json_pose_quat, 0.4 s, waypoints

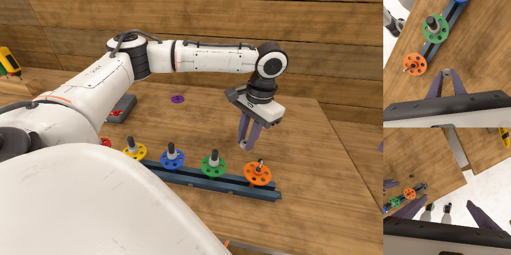R 504 -70 292, 0 0 -100, 0 -100 0, 128. L 499 239 106, 1 0 -100, 18 98 0, 27. Base. Head 49 42. Camera 125 63 510, 49 56 -67, 75 -66 0
{"right": {"position": [0.504, -0.070, 0.292], "rotation": [0.000, -1.000, 0.000, 0.000], "gripper": 0.128}, "left": {"position": [0.499, 0.239, 0.106], "rotation": [0.005, 0.088, 0.996, 0.002], "gripper": 0.027}, "base": [0.000, 0.000, 0.000], "head": [0.855, 0.733]}

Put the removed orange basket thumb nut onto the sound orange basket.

{"right": {"position": [0.503, -0.070, 0.293]}, "left": {"position": [0.468, 0.193, 0.167], "rotation": [0.002, -0.322, 0.947, 0.000], "gripper": 0.000}}
